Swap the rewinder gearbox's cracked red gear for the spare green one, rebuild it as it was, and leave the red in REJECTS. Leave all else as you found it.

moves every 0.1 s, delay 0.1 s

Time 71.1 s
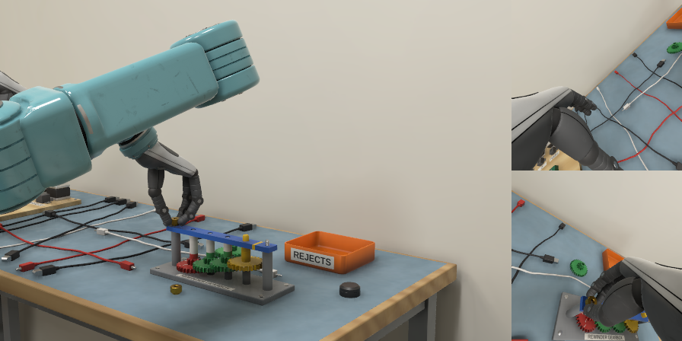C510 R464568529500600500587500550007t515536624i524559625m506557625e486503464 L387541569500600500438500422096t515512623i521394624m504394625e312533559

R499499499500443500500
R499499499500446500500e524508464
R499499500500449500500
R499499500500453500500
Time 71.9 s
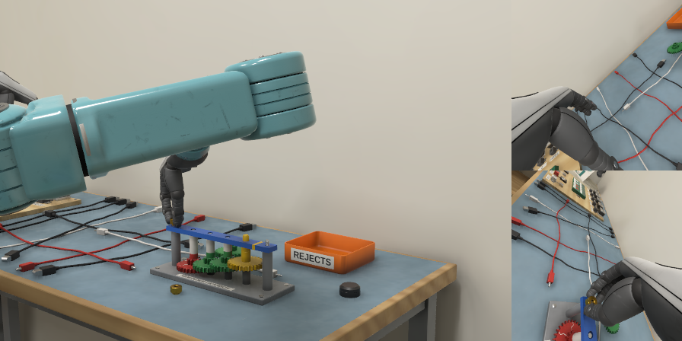C510 R465568529501600500463500593007t515536624i524560625m506558625e502511442 L387540569500600500438500422096t515512623i521394624m504394625e312533559

R499500500500453500500
R499500500499448499500
R499500500499444499500
R499500500500443499500
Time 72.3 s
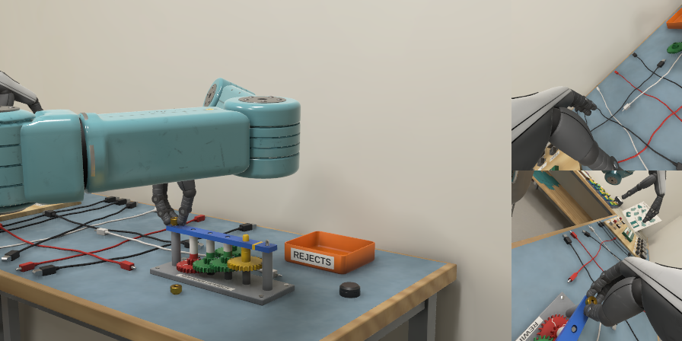C510 R465568530500600500412500547007t515536624i524559625m506558625e500523450 L387541569500600500438500422096t515512623i521394624m504394625e312533559

R499500499500447500500e464498546
R499500499499467500500
R499500499499487499500
hold
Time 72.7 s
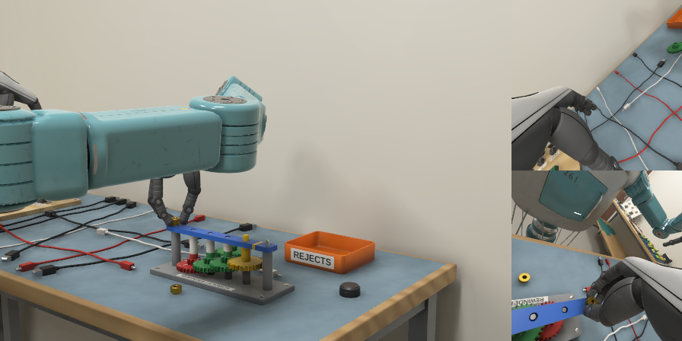C510 R465568530498600500401499489008t515535624i523559625m506557624e488525466 L387541569500600500438500422096t515512623i521394624m504394625e312533559

hold
R500500500500500500500
hold
Rt501518493m500493497
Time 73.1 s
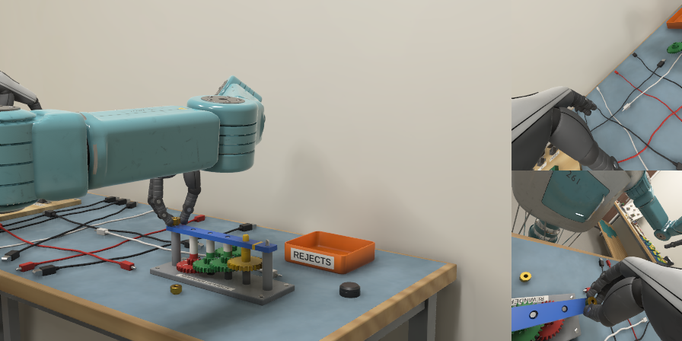C510 R465568530498600501401498488008t515535624i523559625m506557624e487525467 L387541569500600500438500422096t515512623i521394624m504394625e312533559

hold
hold
R500500500500500500500
hold
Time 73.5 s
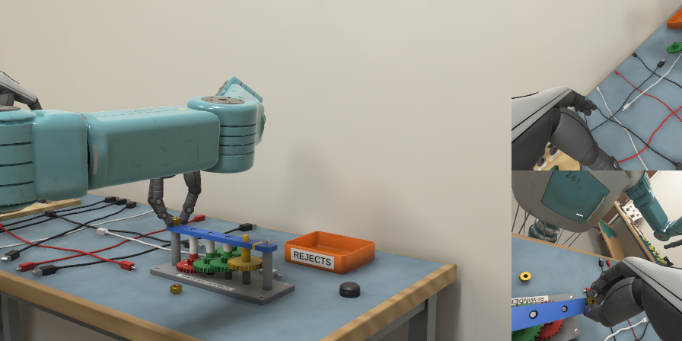C510 R465568530498600501401498488008t515535624i523559625m506557625e487525467 L387541569500600500438500422096t515512623i521394624m504394625e312533559

hold
hold
R499500499500502498500t500512496i499494498m500496498
R499500498499503497500t500503499i500499499m500499499
R500500498499503498500t500499500i500501500m500501500
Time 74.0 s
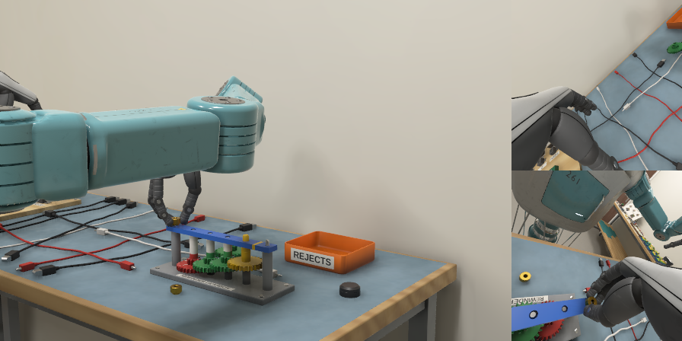C510 R465568530498600501401498489008t515535624i523559625m506557625e487525467 L387541569500600500438500422096t515512623i521394624m504394625e312533559

R500500499499506499500t501499500i500502500m500501500
R500500499500524500500t501499500i500502500m500502500
R501500499500544500500t501498500i500503500m500502500e532500460
R501500499501555501500t501495500i500505500m500506500
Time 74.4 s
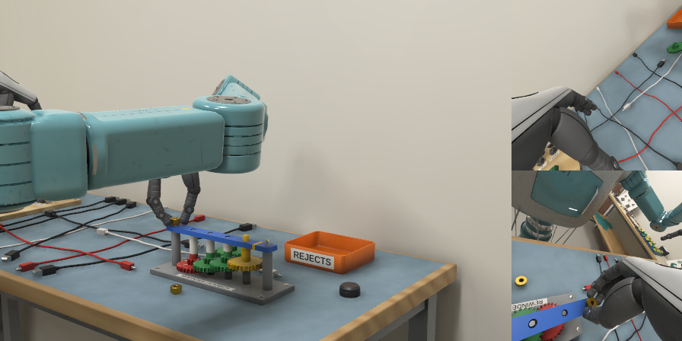C510 R464568530501600500400501504013t514532624i524561625m506559625e491525463 L387541569500600500438500422096t515512623i521394624m504394625e312533559

R500499499501557501500i500505501m500507500
R499499499501553501500i500503501m500506500e518477463
R499499499501547501500t500499500m500502500
R499499499501543501500
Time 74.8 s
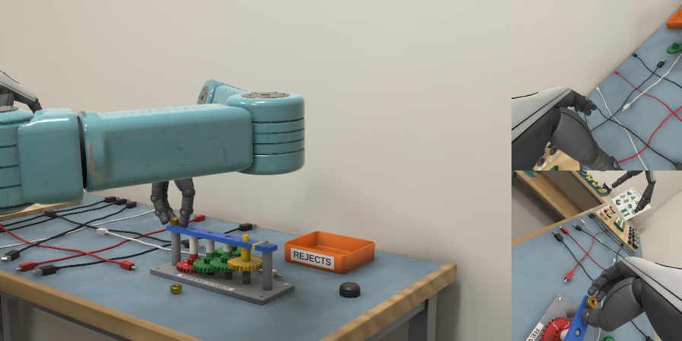C510 R465568529501600499432501574023t515528624i524566626m506566625e502520446 L387540569500600500438500422096t515512623i521394624m504394625e312533559

R499500500501542501500e499472492
R499500500500542501500e494471501
R498499500500543501500
R499499500500547501500
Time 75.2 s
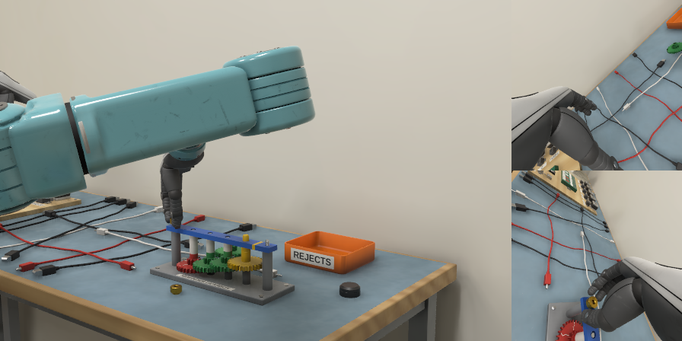C510 R465568529501600499487501599024t515527624i524566626m506566625e502508442 L387540569500600500438500422096t515512623i521394624m504394625e312533559

R500500501501551501500e484488525
R500500502501554501500
R500500502500556500500e471492540
R500500501500558500500
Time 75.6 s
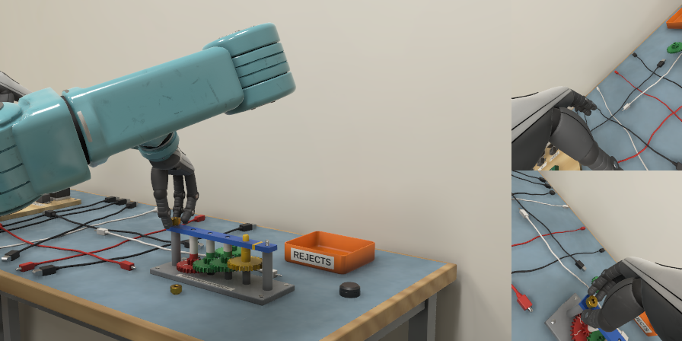C510 R464568529500600500555500583024t515527624i524566626m506566625e495503452 L387541569500600500438500422096t515512623i521394624m504394625e312533559

R500500501500558500500e464498540
R499500500500558500500
R500500500500558500500t500505500i500494500m500497501
R500501500500557501500t500506500m500496501e468514529
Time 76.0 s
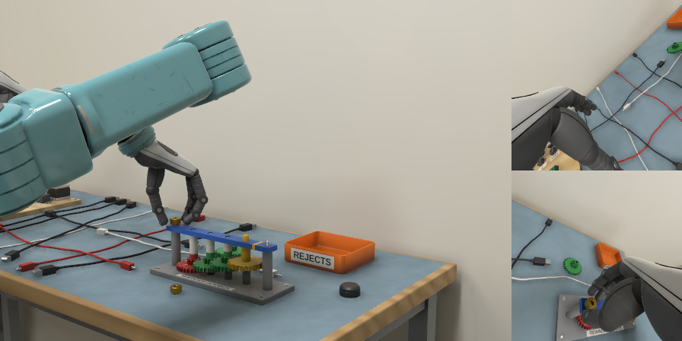C510 R465568530500600501599500516024t515527624i524566626m506566625e481503468 L387541569500600500438500422096t515512623i521394624m504394625e312533559

R500501501500557501500i500493499m500495500
R500500500500557500500t500502500i500493500m500494500e469516523
R500501500499548500500t500499500i500494500m500494500e471508517
R500500500500526500500i500500499m500495500
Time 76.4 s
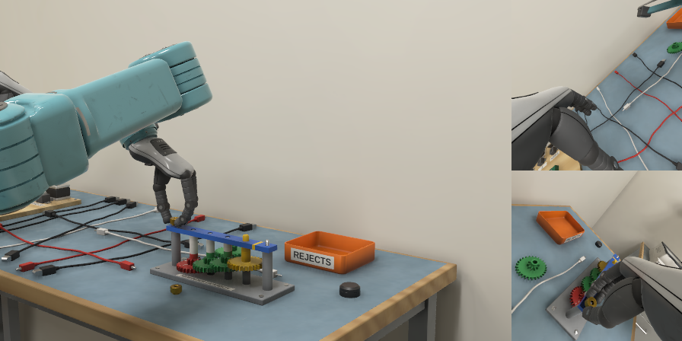C510 R464568530500600500578500438013t515532625i524559626m506561625e468510479 L387541569500600500438500422096t515512623i521394624m504394625e312533559

R500500500500498500500m500494499
R500501500500470500500t501507498i499494498m500497498e519502491
R500500501501451500500t501514496i498489498m500495497
R499499501501443500500t502520493i497486496m500492495e528479478
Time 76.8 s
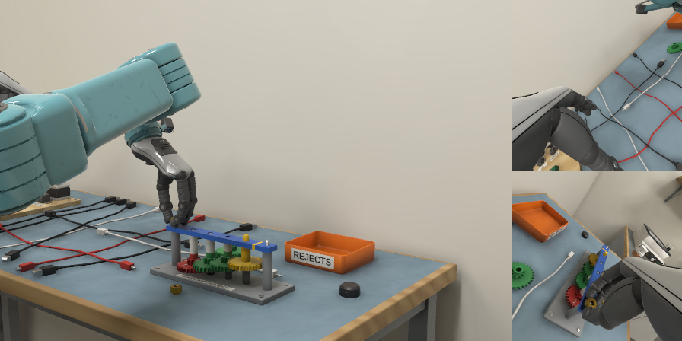C510 R464568529500600499575499434011t515531624i524558625m506556625e467510480 L387540569500600500438500422096t515512623i521394624m504394625e312533559

R499499500500442500500t502519494
R499500500500442500500
R499499500500442500500m499492496
R498499499500443500500
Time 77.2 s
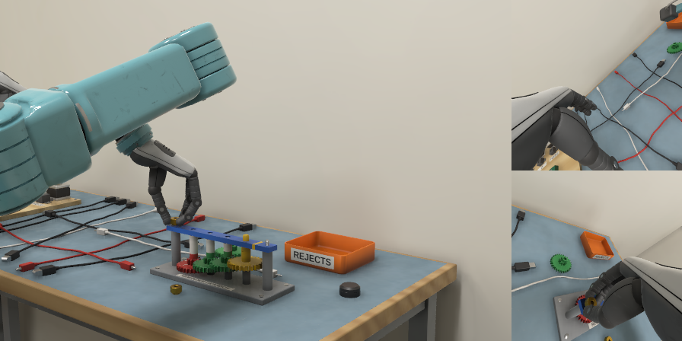C510 R465568530500600500599500510007t515534624i524556626m507556625e480503469 L387541569500600500438500422096t515512623i521394624m504394625e312533559

R498499499500443500500e533498461
R498499499499443500500
R499499499499444500500
R499499499500447500500e522511467
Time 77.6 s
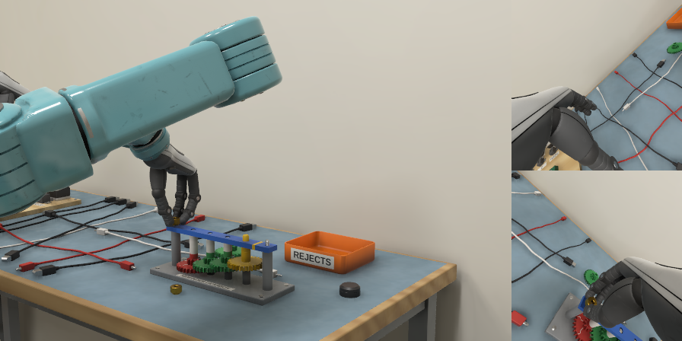C510 R465568530501600500559500580007t515535624i524557626m506557625e494502453 L387541569500600500438500422096t515512623i521394624m504394625e312533559

R499499498500451501500
R499499498500456501500
R499500499500459501500
R500499500500460500500t502516494i497486494m499490495
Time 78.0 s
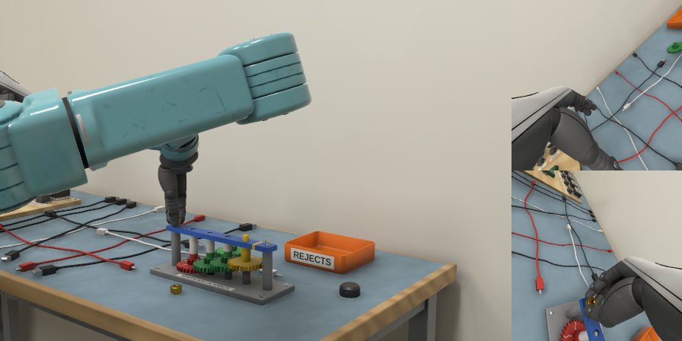C510 R465568530501600500492500600007t515535624i524557626m506558625e501507442 L387541569500600500438500422096t515512623i521394624m504394625e312533559

R500499500499459500500e503533507
R500500500499457500500
R501500500499454500500
R501500499499449499500
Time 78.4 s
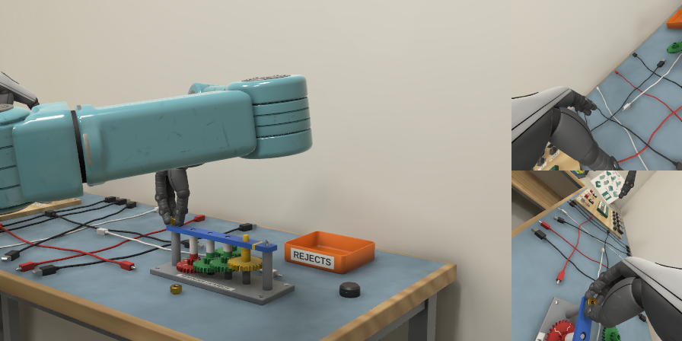C510 R465568530500600500437500578006t514535624i525556625m505557625e502519444 L387541569500600500438500422096t515512623i521394624m504394625e312533559

R501500500500444499500
R500500500500442500500
R500500499500452500500
R500500499500474499500
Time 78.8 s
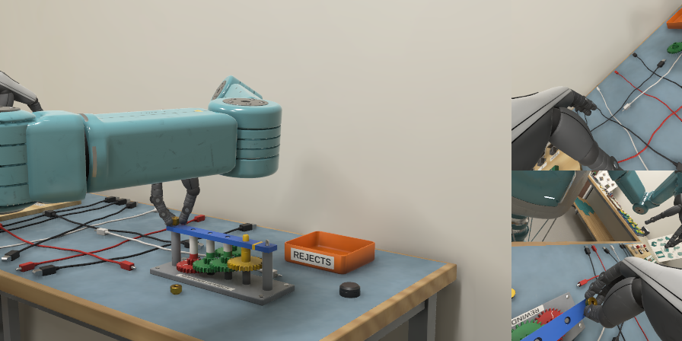C510 R465568530500600500401500511006t514535624i525556625m505556625e493525461 L387540569500600500438500422096t515512623i521394624m504394625e312533559

Rt503517494i496488496m501492497
Rt503516495i497489496m501494497
Rt503513496i497490497m501495498
Rt503511497i498492497
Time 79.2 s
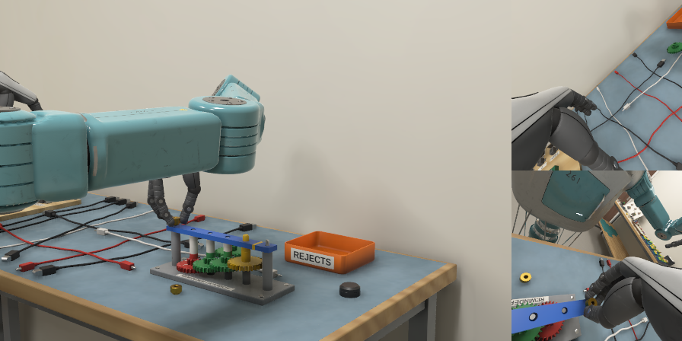C510 R464568530500600501401500488007t514534624i525555626m506556625e487525467 L387541569500600500438500422096t515512623i521394624m504394625e312533559

R501500499499501500500t501505499i499497499m500498499
R501500499499502500500t500500499i500501500m499500500
R501501499500503499500t500499500i500502500m499501500
R501501499500506499500t500499500i499502500m500502500e506496494
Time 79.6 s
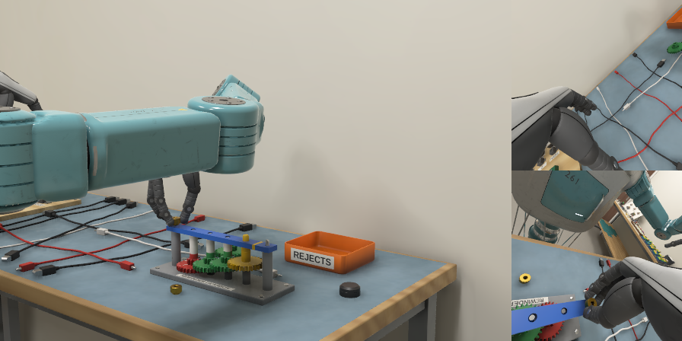C510 R464568530499600500401499489009t514532624i525556626m506557625e487525467 L387541569500600500438500422096t515512623i521394624m504394625e312533559

R501500500500523499500t500498500i499502500m500502500
R501500500500543500500t501496500i500506500m500506500
R501500499501555501500t501495500i500509499m500508499e534496452
R501499499501557501500t501497500i499509499m501505500
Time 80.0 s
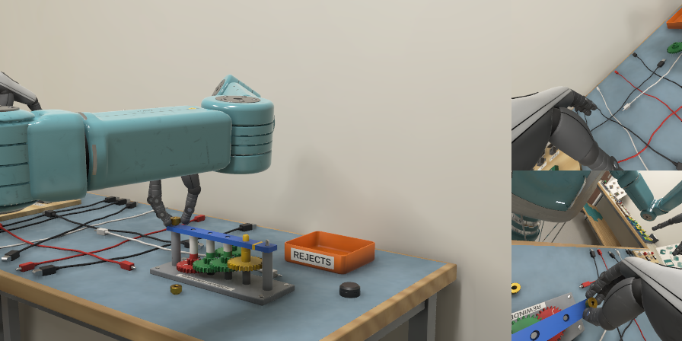C510 R465568530501600499402501521015t514530624i524560626m506561626e494524459 L387541569500600500438500422096t515512623i521394624m504394625e312533559

R499498500501552501500t501500500i499505500e518478464
R498499500501546501500i500501500
R499499499501543501500i500499500e504471483
R499499499501541501500
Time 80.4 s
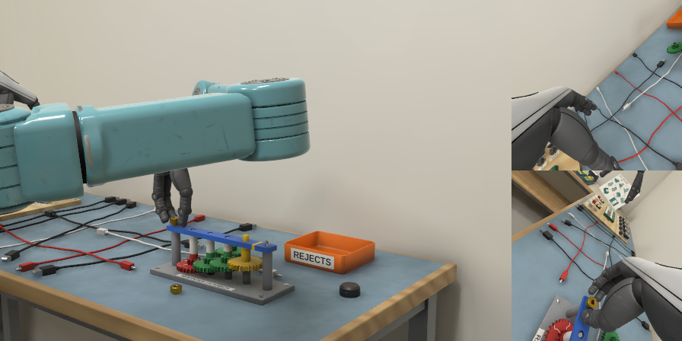C510 R465568529501600499443501582024t515528624i524567625m507566626e502517444 L387541569500600500438500422096t515512623i521394624m504394625e312533559

R499500499501541501500i500499500e494472500
R498500500500543501500
R499500501500546501500
R500500501500549501500e482486526
